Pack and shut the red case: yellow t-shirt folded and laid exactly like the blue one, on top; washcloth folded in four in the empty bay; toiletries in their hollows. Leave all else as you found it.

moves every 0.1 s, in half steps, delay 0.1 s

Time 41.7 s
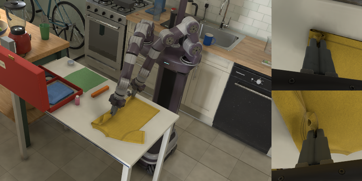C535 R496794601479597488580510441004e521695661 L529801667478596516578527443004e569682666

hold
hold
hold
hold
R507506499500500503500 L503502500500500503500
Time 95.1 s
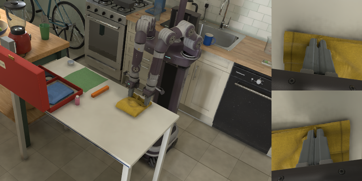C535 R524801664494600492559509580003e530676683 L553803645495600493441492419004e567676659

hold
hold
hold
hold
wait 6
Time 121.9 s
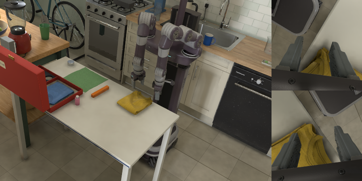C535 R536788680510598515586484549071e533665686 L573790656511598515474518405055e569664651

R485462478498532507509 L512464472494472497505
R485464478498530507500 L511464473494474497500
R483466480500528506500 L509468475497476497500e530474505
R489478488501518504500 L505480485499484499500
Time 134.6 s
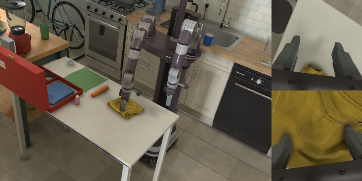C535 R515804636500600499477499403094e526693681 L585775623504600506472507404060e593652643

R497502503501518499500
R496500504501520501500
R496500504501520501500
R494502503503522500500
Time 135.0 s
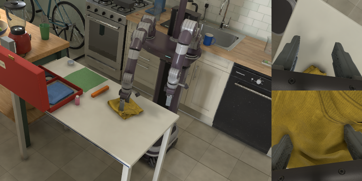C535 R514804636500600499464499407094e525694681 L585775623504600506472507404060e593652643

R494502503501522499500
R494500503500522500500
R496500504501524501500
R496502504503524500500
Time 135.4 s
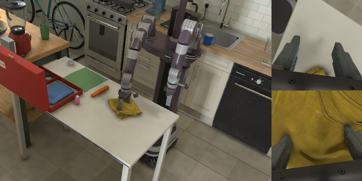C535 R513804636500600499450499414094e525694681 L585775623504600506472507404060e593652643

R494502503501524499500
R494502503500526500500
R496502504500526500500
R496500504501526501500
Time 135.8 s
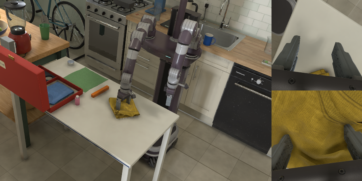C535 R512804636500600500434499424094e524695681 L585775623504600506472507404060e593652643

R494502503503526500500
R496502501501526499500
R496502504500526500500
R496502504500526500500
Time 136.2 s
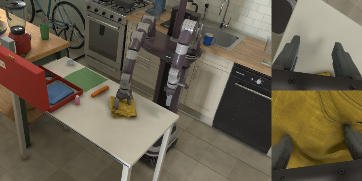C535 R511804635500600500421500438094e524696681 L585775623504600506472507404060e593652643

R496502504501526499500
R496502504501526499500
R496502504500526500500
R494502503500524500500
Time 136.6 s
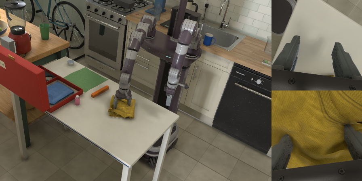C535 R510804635500600500411500455094e523696681 L585775623504600506472507404060e593652643

R494502503501524499500
R496502504501524499500
R496502504500524500500
R496502504500524500500
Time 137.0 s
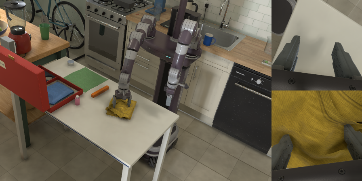C535 R509804635500600500404500471094e523697682 L585775623504600506472507404060e593652643

R497500506501522499500
R497502506501522499500
R496502504501520499500
R496502504500520500500
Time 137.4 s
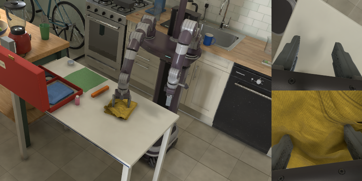C535 R508804635500600500401500487094e522697682 L585775623504600506472507404060e593652643

R497500506500518500500
R498500504501518499500
R498502504501516499500
R498502504500510500500
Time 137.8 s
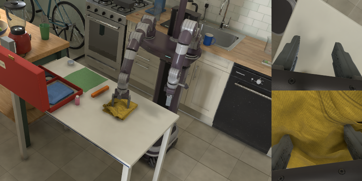C535 R507804635500600500400500501094e522697682 L585775623504600506472507404060e593652643

hold
hold
hold
R501476507501492499500
R501452510500486497500
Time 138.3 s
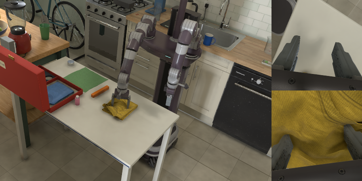C535 R507804635499600500400499504094e522697682 L585775623504600506472507404060e593652643

R503446511500482497500
R504450513501480499500
R503460511500478500500
R503470511500476500500
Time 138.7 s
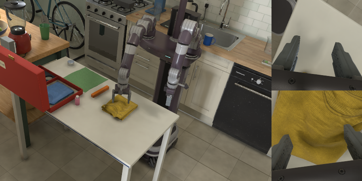C535 R507794637500600500400500492094e521687683 L585775623504600506472507404060e593652643

R501476513500476500500
R500476514500474500500
R500478517501472499500
R500478517501472499496
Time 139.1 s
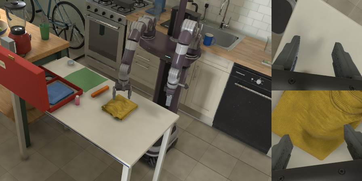C535 R508789639500600500404500474094e522680684 L585775623504600506472507404060e593652643

R500480517500470500500
R500482517500468500497
R500482517500466500500
R498482518500466500500
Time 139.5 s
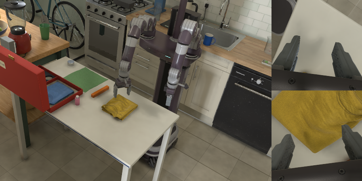C535 R508785642500600500412500453087e522675686 L585775623504600506472507404060e593652643

R498484518501466499500
R498486518500464497496
R498486518499462499500
R500486520500462500500
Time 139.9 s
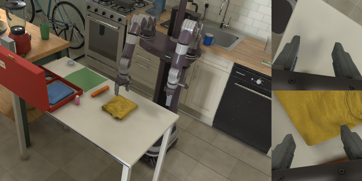C535 R507782645501600500427501431083e521670687 L585775623504600506472507404060e593652643

R500488520500462500500
R500488520500462500497
R500490520500462500500
R498490518500462500500
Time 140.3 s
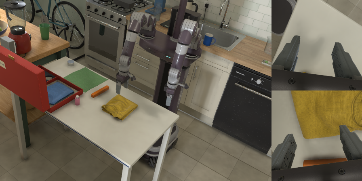C535 R507779649500600500450500414080e521666689 L585775623504600506472507404060e593652643

R501492518501464499500
R500492517500464500500
R501492518500464500500
R501492518500464500500
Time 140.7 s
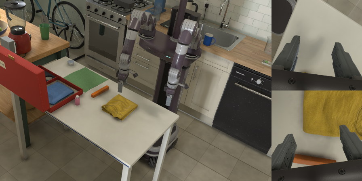C535 R507778652500600500476500403080e521664691 L585775623504600506472507404060e593652643

R502492517500464500500
R502492517500464500500
R502492517501464499500
R501494516501464499500
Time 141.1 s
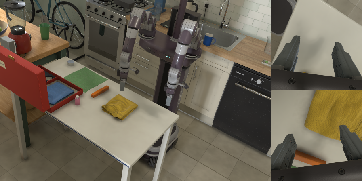C535 R508776655500600500503500400080e521661692 L585775623504600506472507404060e593652643

R501494516500466500500
R502494517500468500500
R502494517500468500500
R504496516500468500500
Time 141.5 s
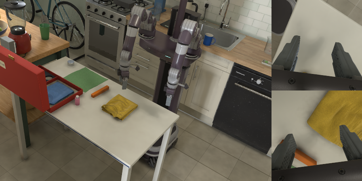C535 R508775658500600500528500404080e521659693 L585775623504600506472507404060e593652643

R502496514499468499500
R501494513499468499500
R502496514500470500500
R502496514500470500500
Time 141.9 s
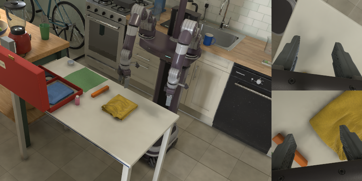C535 R508774661501600500550500413080e521657695 L585775623504600506472507404060e593652643

R502496514500472500500
R502496514500474500500
R503498511500474500500
R503498511500474500500
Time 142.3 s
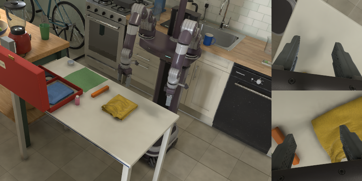C535 R509774664500600500567500426080e521656696 L585775623504600506472507404060e593652643

R503498511500476500500
R503498511500478500500
R501498507500486500500
hold
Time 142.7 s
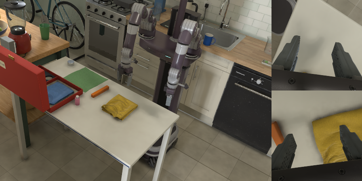C535 R509774665500600500580500439080e521655696 L585775623504600506472507404060e593652643

hold
B499500500
B490498500
B476495501
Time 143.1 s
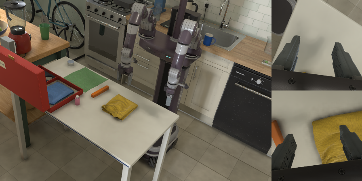C535 R509774666500600500581500441080e521655696 L585775623504600506472507404060e594652643

B464492502
L505492514499500501500 B461492502
B468493502
B483496501
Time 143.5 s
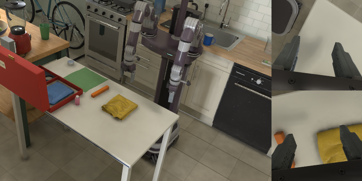C535 R516774678500600500581500442080e527654708 L592775636504600506473506404060e600652655

hold
hold
hold
hold
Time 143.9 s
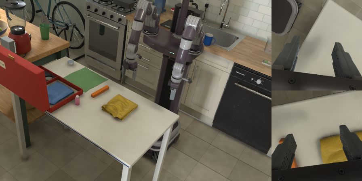C535 R517774681500600500581500442080e528655712 L593775639504600506473507404060e601652659

hold
L503494509
hold
hold
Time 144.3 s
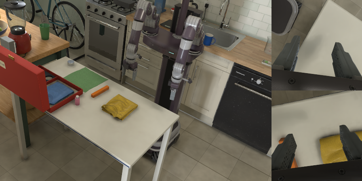C535 R517774682500600500581500442080e528655712 L594775639504600505473506404060e601652659

hold
hold
R499498501500490500500 L483496505499504501503
R496498496500480500497 L463498505499508501500
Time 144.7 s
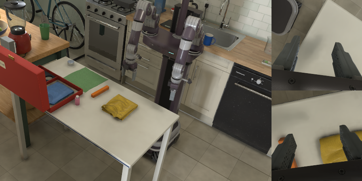C535 R517774681500600500581500442080e528655712 L593775639504600506473507404060e601652659

R493500493500474500500 L453500503497508503500
R492502491499472501500 L450500503497508503500
R492502491497470500500 L450500503497510503500
R493500490497470500496 L449500504497512503504
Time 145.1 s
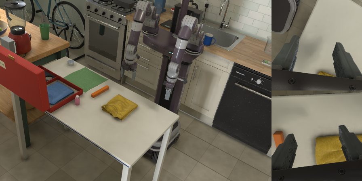C535 R516774679500600500590500457077e528656711 L584775639503600504467505406063e596653661

R493502490499468501500 L446500504496510504500
R493504490499466501500 L446500504496510504500
R492504488499466501500 L446502504496510504500
R490504490499464501500 L446502504496510504500
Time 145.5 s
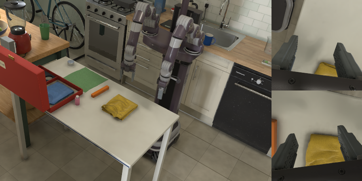C535 R514775677499600499598500479073e527658710 L573776640501600501460502408067e589655664

R492506488497464503500 L448504506496510504500
R492506488497464503497 L449504507496510504503
R492508488497462503500 L452504507497510503500
R492508486497462503500 L453504506496508504500
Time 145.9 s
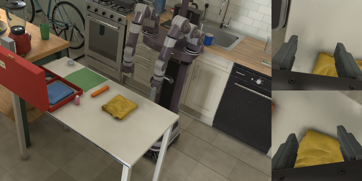C535 R512777674498600498600502506070e526660709 L562777640499600498453498412070e583657666

R492508486498462504500 L453506506496508504500
R492508486498464504500 L456508509496508504500
R493510487498464504500 L457510507494506503500
R496512487498464504500 L462512509494506503500
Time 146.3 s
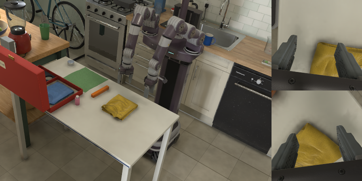C535 R510779671497600496594504534070e526663708 L552779641497600496448495415070e578660669

R498514486496466504500 L463514508496506504500
R496516484496468504500 L466518508496506504500
R498518486497468506500 L469520508497504503500
R498518486497468506500 L470520506497504503500
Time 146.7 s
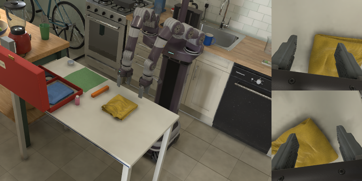C535 R509782667495600493582508556070e525666706 L544782643495600492444491417070e573664671

R499516487497470506500 L474520508497504503500
R499516487497472506500 L477520508494504503500
R499516487497476506500 L479518507
R500516489498478504500 L481516507497502503500
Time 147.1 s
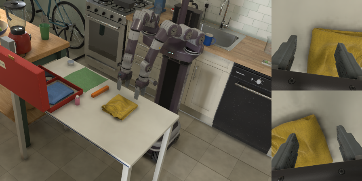C535 R508786664493599490567512573070e526670705 L538787644493599490442488419070e570669672

R502508493500486503500 L490510507
hold
R503498503499500501500
hold
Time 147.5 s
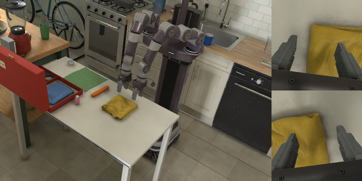C535 R508789662492599489559513580070e526673703 L535790645492599489441486420070e568672673

hold
hold
hold
L501498499
hold
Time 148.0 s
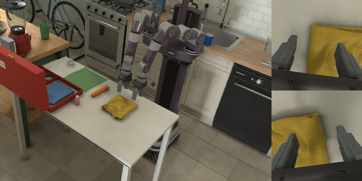C535 R508789662492599489559514580070e526673704 L535790645492599489442486420070e568672673

hold
hold
R499514501500500500490 L501514501499500501490
R497532500499500501477 L500532503497500503478
R497542497497500503500 L500544503
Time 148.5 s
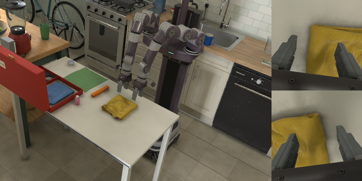C535 R508790662492599489559514580060e526674703 L535791645492599489442486420061e568673673

R497544497496500501490 L499546501497500503489
R496542498496500501500 L500544503496500501500
R496536498497500503500 L500536503
R500520500 L500520503499500501500
